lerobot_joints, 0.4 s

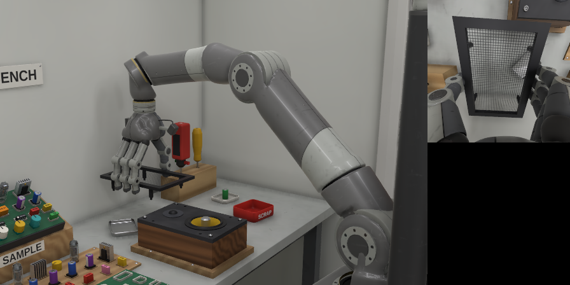R joints 5 43 2 56 -32 98 -131, 742 -50 919, -1 0 -100, -13 99 0, 132, tips 0 -80 176, 30 75 178, 0 75 178, -30 75 178. Torso joints 573. Base. Camera -342 869 1341, 66 -72 -23, -74 -68 1
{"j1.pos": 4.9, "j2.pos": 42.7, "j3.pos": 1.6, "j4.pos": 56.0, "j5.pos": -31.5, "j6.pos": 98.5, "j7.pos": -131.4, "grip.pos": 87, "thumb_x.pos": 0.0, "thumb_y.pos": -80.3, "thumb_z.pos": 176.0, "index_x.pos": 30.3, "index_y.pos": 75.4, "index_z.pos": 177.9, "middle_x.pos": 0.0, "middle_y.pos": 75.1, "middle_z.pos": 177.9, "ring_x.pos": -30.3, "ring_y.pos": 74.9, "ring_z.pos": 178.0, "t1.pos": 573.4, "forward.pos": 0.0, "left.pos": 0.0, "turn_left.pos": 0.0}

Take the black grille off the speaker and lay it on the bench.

{"j1.pos": 5.7, "j2.pos": 45.3, "j3.pos": 2.8, "j4.pos": 62.7, "j5.pos": -27.2, "j6.pos": 85.5, "j7.pos": -125.5, "grip.pos": 77, "thumb_x.pos": 0.0, "thumb_y.pos": -38.3, "thumb_z.pos": 179.0, "index_x.pos": 30.3, "index_y.pos": 51.3, "index_z.pos": 180.0, "middle_x.pos": 0.0, "middle_y.pos": 52.1, "middle_z.pos": 179.9, "ring_x.pos": -30.3, "ring_y.pos": 52.9, "ring_z.pos": 181.0, "t1.pos": 573.6, "forward.pos": -0.2, "left.pos": 0.0, "turn_left.pos": 0.0}
